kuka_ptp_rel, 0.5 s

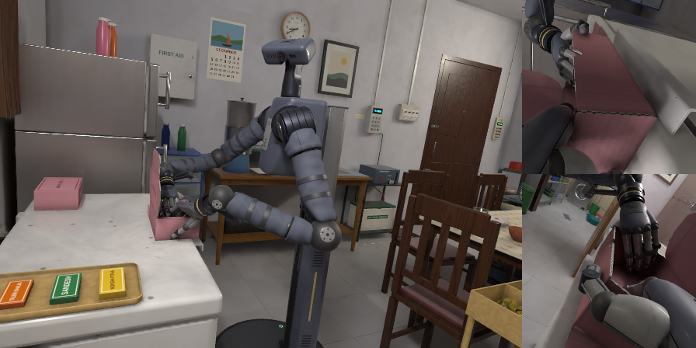R joints 43 30 -64 84 106 -63 -69, 432 -7 847, -18 30 -94, -17 93 33, 13, tips 73 79 78, 21 106 124, 6 107 125, -13 107 122, -31 103 102. L joints -20 25 0 130 46 -55 -74, 412 199 870, 61 9 -78, -27 96 -10, 9, tips 14 -38 123, 20 -64 125, 4 -60 125, -13 -63 121, -28 -62 109. Torso joints 741. Base. Camera 313 1218 1281, -15 -97 -19, -99 13 10

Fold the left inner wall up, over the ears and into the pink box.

R: PTP_REL {A1 0.29, A2 0.01, A3 -0.35, A4 0.31, A5 -0.59, A6 0.13, A7 0.70}
R: GRIP(0.0)
L: PTP_REL {A1 -0.06, A2 0.01, A3 -0.03, A4 0.10, A5 -0.09, A6 0.01, A7 0.08}
L: GRIP(6.3)
L: SET_thumb({thumb_x -1.5, thumb_y 1.4, thumb_z 1.1})
L: SET_ring({ring_x 0.0, ring_y -0.9, ring_z 0.0})
SET_torso({t1 0.9})
